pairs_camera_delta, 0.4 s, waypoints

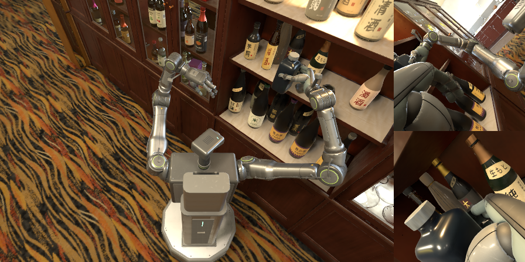R 438 -292 1117, -72 -40 56, 68 -57 46, 73, tips 17 9 148, 24 100 149, 4 100 149, -15 100 145, -33 100 130. L 55 -208 1276, 48 58 66, -72 -17 67, 78, tips 18 -8 148, 28 -103 149, 8 -103 149, -12 -48 79, -26 -47 71. Camera 2110, 3 -62 -79

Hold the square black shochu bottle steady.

R: position x=-113 y=+51 z=+96 rotation rx=-4.3 ry=-5.4 rz=-20.7 grip=-15 thumb thumb_x=+7 thumb_y=+48 thumb_z=-10 index index_x=+0 index_y=-27 index_z=-4 middle middle_x=+1 middle_y=-14 middle_z=-3 ring ring_x=+0 ring_y=-6 ring_z=+0 little little_x=+0 little_y=+0 little_z=+0 | L: position x=+58 y=+10 z=-10 rotation rx=+8.1 ry=+10.7 rz=+15.8 grip=+1 thumb thumb_x=+0 thumb_y=+0 thumb_z=+0 index index_x=+0 index_y=+0 index_z=+0 middle middle_x=+0 middle_y=+0 middle_z=+0 ring ring_x=+0 ring_y=+0 ring_z=+0 little little_x=+0 little_y=+0 little_z=+0
